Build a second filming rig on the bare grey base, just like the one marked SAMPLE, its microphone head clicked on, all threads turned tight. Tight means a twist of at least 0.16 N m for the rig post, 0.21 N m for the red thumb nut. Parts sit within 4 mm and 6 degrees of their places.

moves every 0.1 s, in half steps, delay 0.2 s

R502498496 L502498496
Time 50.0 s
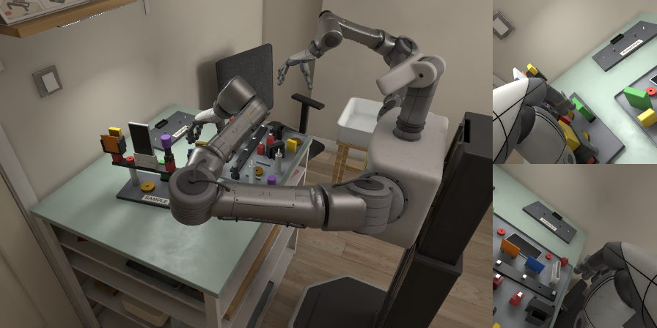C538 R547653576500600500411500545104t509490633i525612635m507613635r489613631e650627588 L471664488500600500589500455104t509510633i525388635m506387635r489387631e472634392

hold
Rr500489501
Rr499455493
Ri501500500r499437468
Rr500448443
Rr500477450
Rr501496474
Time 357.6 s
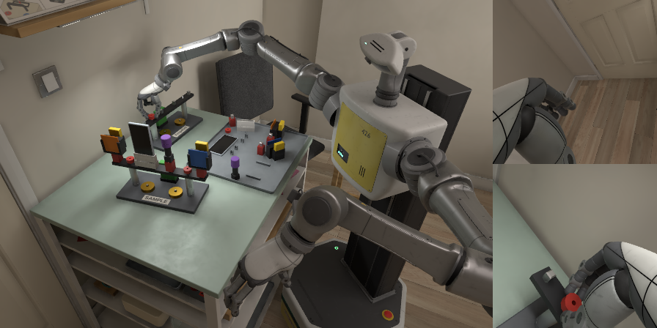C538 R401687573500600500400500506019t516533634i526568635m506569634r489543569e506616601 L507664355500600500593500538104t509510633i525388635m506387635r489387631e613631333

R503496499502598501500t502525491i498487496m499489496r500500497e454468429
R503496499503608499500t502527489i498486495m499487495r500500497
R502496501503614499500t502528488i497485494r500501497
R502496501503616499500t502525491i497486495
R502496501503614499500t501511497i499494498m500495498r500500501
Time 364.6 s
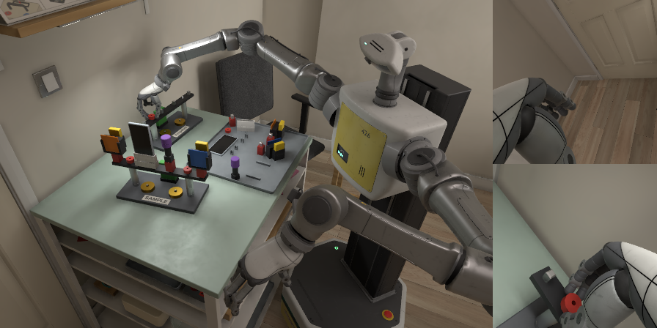C538 R401687573500600501400500505023t515530634i526569636m507570635r489543572e506616601 L507663355500600500593500538104t509510633i525388635m506387635r489387631e613631333

R503496499500502500500t503532486i497484494m499485493r500500497
R503496499500530500500t503533486i497483494m500484494r500500497
R501496498500568500500t503532487m500485494r500500497e472468455
R501496498500592500500t502529488i498484494m500486494r500500497
R501496498502606501500t502526490i498486495m500488495r500501497
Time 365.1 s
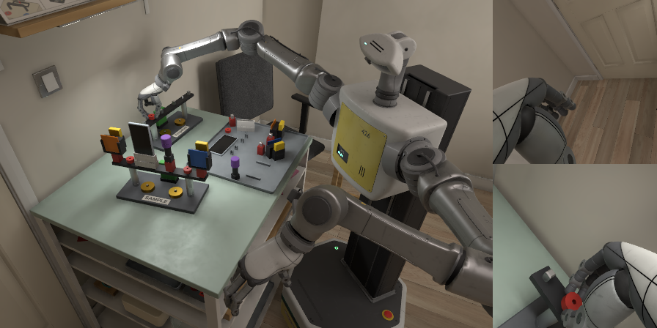C538 R401687573500600500402501520018t516534633i526568635m506568634r489543566e504613597 L507663355500600500593500538104t509510633i525388635m506387635r489387631e613631333

R500496500503612499500t501522492i498488496m500489496r500501497
R500494500503614499500t501520493i497489497m500491497r500501497
R502496501503614499500t500512496i499494498m500495498r500500499
R504496502503616499500t500502500i500499500m500499500r500499502
R504496500503594499500t500501500i501501500m500501500
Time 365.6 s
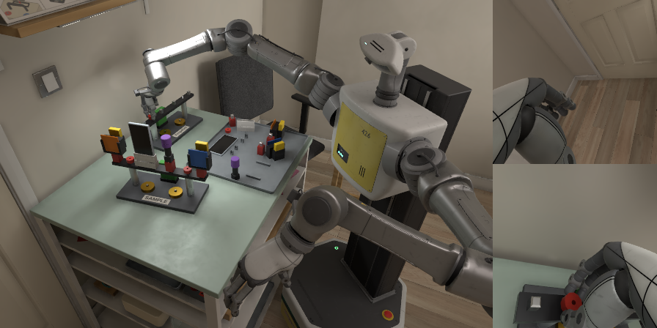C538 R401687573500600499462501593019t516533634i526568635m507569635r489544562e489612575 L507664355500600500593500538104t509510633i525388635m506387635r489387631e613631333

R505496498501548498500t500501500
R505498498501492498500t500501499i500501499m500501499
R504498502500436500500t500500499i500501499m500501499
R504496502500402500500t500497499i500505500m500505500
R504496500500390500500t499496499
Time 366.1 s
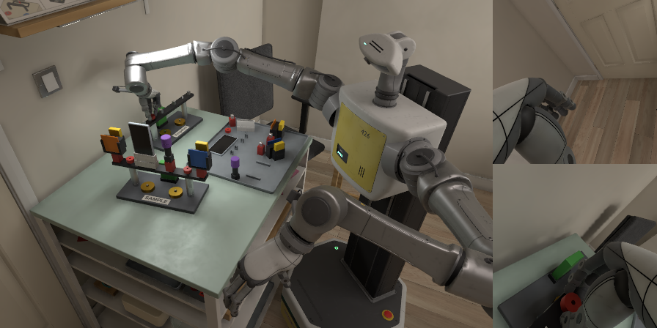C538 R401687573500600500502500600023t515531634i527569635m507570634r489543564e485616569 L507664355500600500593500538104t509510633i525388635m506387635r489387631e613631333

R503498499499388502500i500502500m500502500
R503498499497386501500t500498500i499501500r500500503
R504498500497390501500t500501502i499498501m500498501r500500507
R504498502497396501500i499497501m500497501
R502498501499408502500t500503501i499496501m500496501
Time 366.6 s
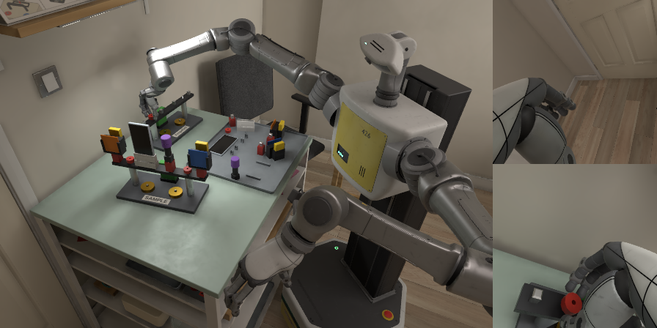C538 R401687573501600500412501547031t515527633i526573635m507574635r489543567e501612594 L507663355500600500593500538104t509510633i525388635m506387635r489387631e613631333

R501496503498444504500t501506500i500495500m500495500
Rt501507499i500496499m500497499
Rt502519494i499491497m500492496r500500498
Rt503526490i498488495m500489494r500500497
Rt502523491i498489496m500490495r500500497
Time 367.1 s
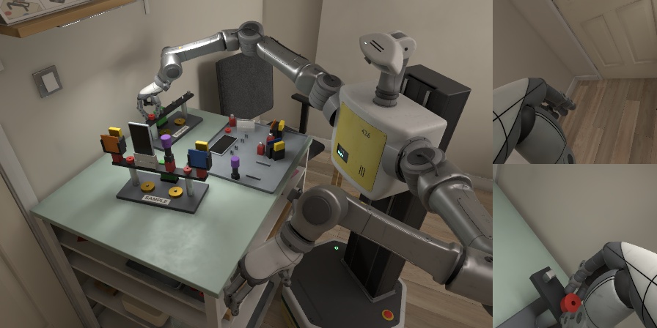C538 R401687573500600501400500505022t515531634i526568636m507570635r489543571e506617601 L507663355500600500593500538104t509510633i525388635m506387635r489387631e613631333

R503496499500508500500t502525491i498487496m499488495r500500497
R503496499500542500500t503529489i497484495m499486495r500500497
R503496499500576500500t503530488m499485494r500500497e468468450
R501496498500596500500t503528489i497485495m500486495r500501497
R501496498503608499500t502525491i498486495m500488495r500501497
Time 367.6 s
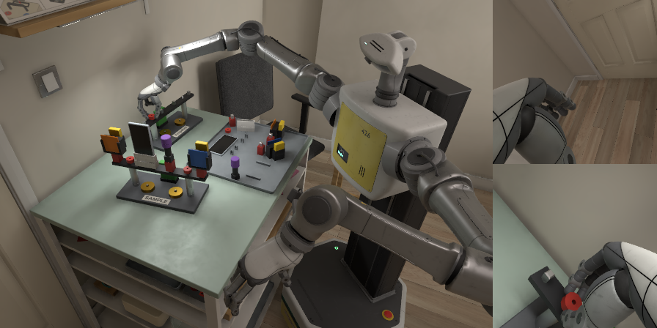C538 R401687573500600499403501525019t516534634i526568635m506569635r489543566e503613597 L507663355500600500593500538104t509510633i525388635m506387635r489387631e613631333

R502496501503614499500t501522493i498488496m500489496r500501497
R502496501503614499500t501518494i498491497m500492497
R502496501503614499500t500509498i499496499m500496499r499500500
R504496500503612499500t500501500i500501500m500501500r500500502
R505496498501580498500t500501500
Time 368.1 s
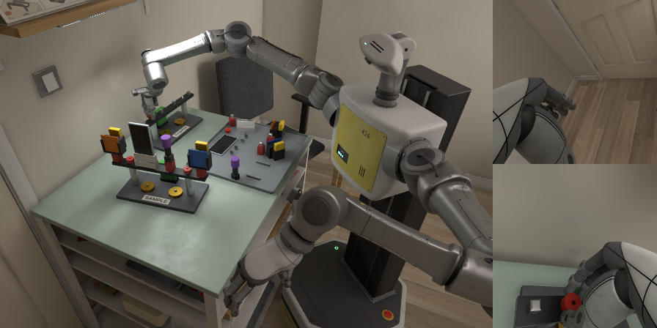C538 R401687573500600499468501595020t516532634i526567635m507569635r489545562e488614574 L507664355500600500593500538104t509510633i525388635m506387635r489387631e613631333

Rt500501499i500501500
R504498500501474498500t500500499i500501500m500500499
R505498503503422499500t500499500i500502500m500501500e535452560
R505496503500396500500t499495500i500506500m500505500r500499501
R504496500499390502500i499505500m500505500r500499504
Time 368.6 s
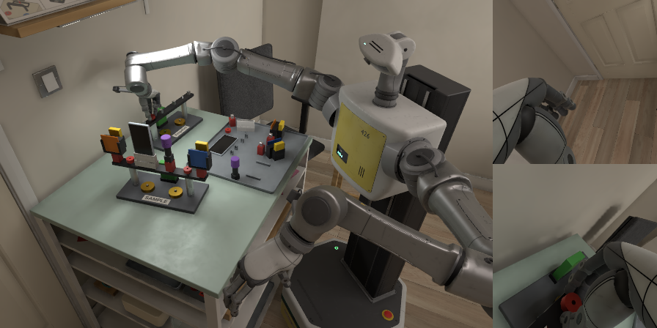C538 R400687573500600500497500600024t515531634i526570635m507571635r489545564e486615571 L507664355500600500593500538104t509510633i525388635m506387635r489387631e613631333

R503498499499388502500m500503500r500499506
R501500498498388499500t500501500i499499500m500500501r500500506
R503500499498390499500t501505500i500495500m500496500r500500504
R504498502497396501500i500495500m500495500
R503496504496420503500t501504500i500495500m500495500
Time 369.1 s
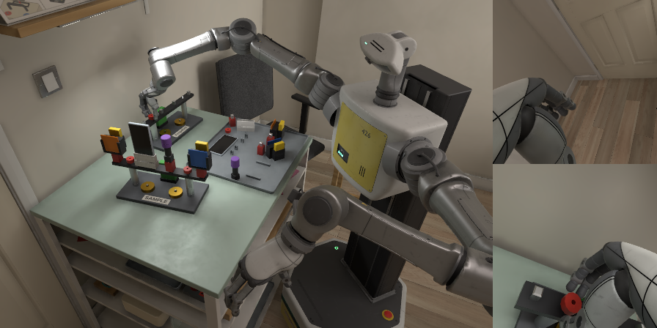C538 R401687573502600501414501550031t515527634i525574635m507575636r489544570e501613595 L507664355500600500593500538104t509510633i525388635m506387635r489387631e613631333

R500494504498458504500t500503500m500501500
Rt500505499i500496499m500497499
Rt502523492i498489496m499489495r500500497
Rt504537484i497482493m499482492
R503498499497518501500t504537484i497482493r500500497e492488486
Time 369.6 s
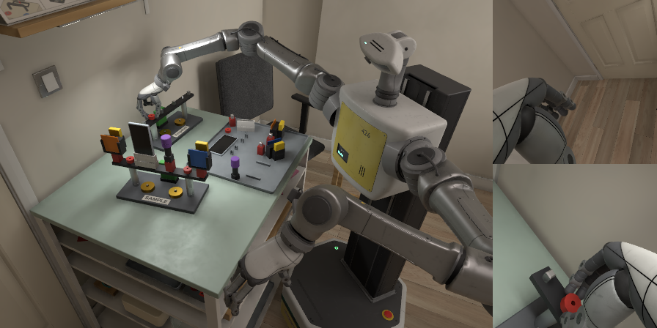C538 R401687573500600501400500505022t515531634i526568635m507570635r489544571e506617601 L507664355500600500593500538104t509510633i525388635m506387635r489387631e613631333

R503498499498554499500t504536484i498481493m500484493r500500497
R503496499500584500500t503534486i498482494m500485494r500500497
R501496498502602501500t502527489i498485495m499488495r500500497
R501496498503610499500t502527490i497487496r500501497
R501496498503614499500t501522492i497489496m499490496r500501497e431500394
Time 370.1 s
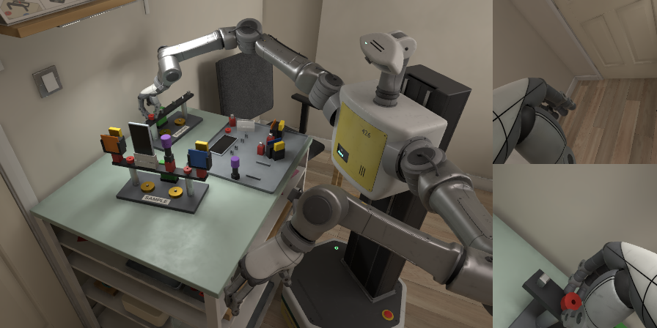C538 R401687573500600499412501547018t516534634i527567635m507569634r489544566e500611592 L507663355500600500593500538104t509510633i525388635m506387635r489387631e613631333

R502496501503614499500t501515496i498493498m500494498r500500498
R502496501503614499500t500505498i500497499m500498499r500499501
R504498500503606499500t500501500i501500500m500501500r500499502
R505498498501566498500t500501500i501501500
R505498498501516498500t500501500i500501500m500501500
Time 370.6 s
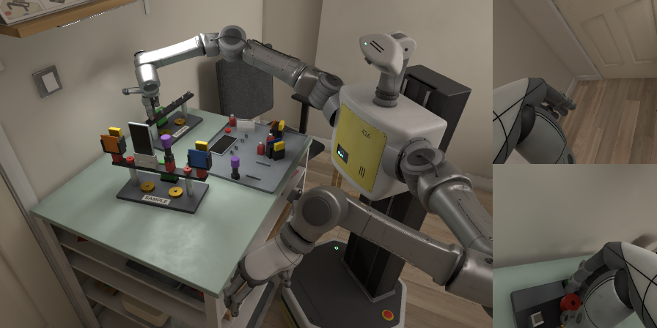C538 R400687573499600499495501600021t515532634i527568635m506569635r489544564e484618567 L507664355500600500593500538104t509510633i525388635m506387635r489387631e613631333

R504498500501458498500t500500499i500501500m500501500
R504498502500412500500t500498499i500503500m500503500
R505498503500392500500t499495500i499506500m500505500r500500502
R504498500500388500500t499495500i499505500r500500504e561470593
R503498499499386502500t499497501r500500505
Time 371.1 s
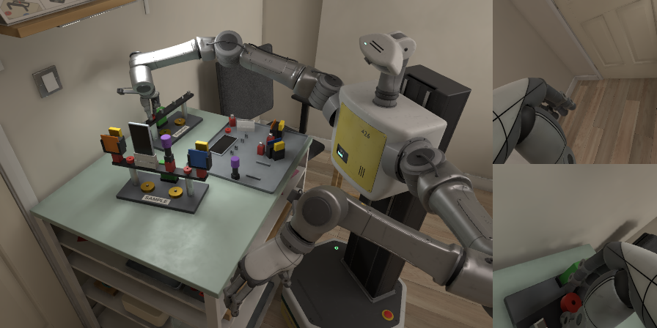C538 R401687573500600500472500596026t515530633i527571635m506572635r489543565e490612578 L507664355500600500593500538104t509510633i525388635m506387635r489387631e613631333

R503498499497386501500t500501501i499497500m501499501r500500505
R503498499497394501500t501505501i499495500m501496501
R502498501497402501500t501506500i499495500
R501496503499430502500t501506500i500495500m500494500
R500496504498466504500t500506498i500498499m500497498
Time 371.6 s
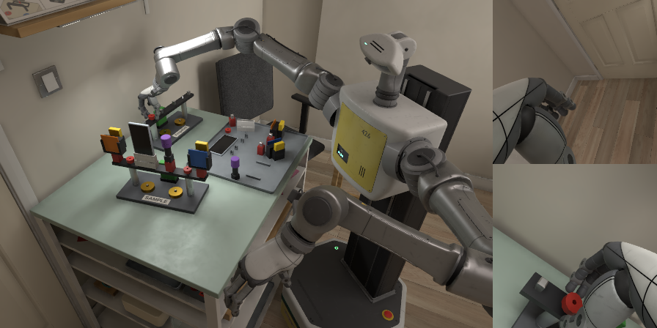C538 R401688572501600501402501520026t515530635i525570636m507573636r489543571e504615598 L507663355500600500593500538104t509510633i525388635m506387635r489387631e613631333

R502496501t501517494i499492497m499493496r500500497
Rt503528490i498488496m499489495
Rt503530488i498486495m499487495r500500497
Rt504536484i497483494m500484494r500500497
R503496499500524500500t504535485m500485494r500500497
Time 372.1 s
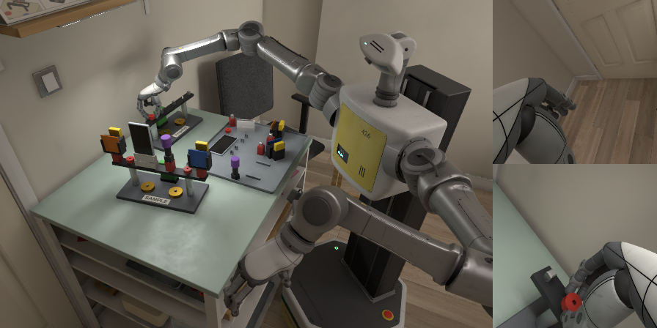C538 R401688573500600500400500505019t516533634i525568635m506569634r489543569e506617601 L507664355500600500593500538104t509510633i525388635m506387635r489387631e613631333

R501496498500560500500t503534486r500500497e474472461
R501496498500588500500t502527489i498486495m499488495r500500497
R500496500501604498500t502525491i499488497m499489496r500501497
R502496501503612499500t501522492i499489497m500490496r500501497
R502496501503614499500t501519493i498490497m500492497e432500392
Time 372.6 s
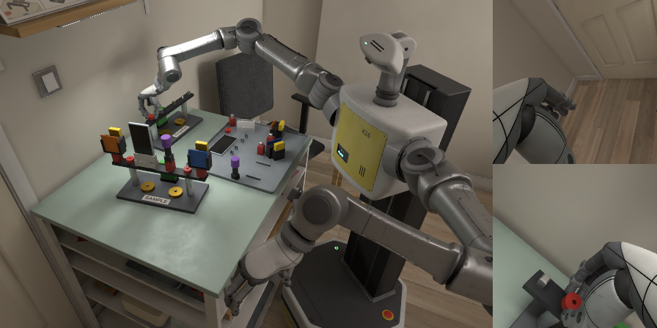C538 R401688573500600499413501550019t516534634i525568635m506569635r490543564e499611591 L507663355500600500593500538104t509510633i525388635m506387635r489387631e613631333

R502496501503616499500t500513496i499494498m500495498
R504496502503616499500t500503500i500499500m500499500r500500501
R504496502503600499500t500501500i500501500m499500500
R504498500503558499500t500501500m500501500
R505498498501504498500t500501499i500501500
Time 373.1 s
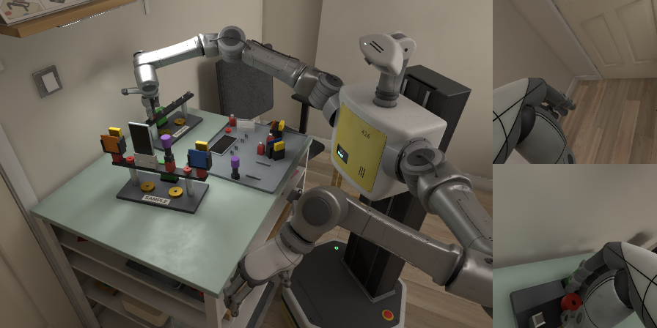C538 R400687573499600499498501600021t515532634i526568635m506570635r489544562e483618566 L507664355500600500593500538104t509510633i525388635m506387635r489387631e613631333

R506496501501446498500t500500499i500501500m500501500
R505496503500406500500t500497499i500504500m500504500
R504496502499390502500t499494500i500505500m500506500r500499503
R503498499499388502500t499495500m500504500r500499506
R503498499500386500500t500498500m501500500r500499506
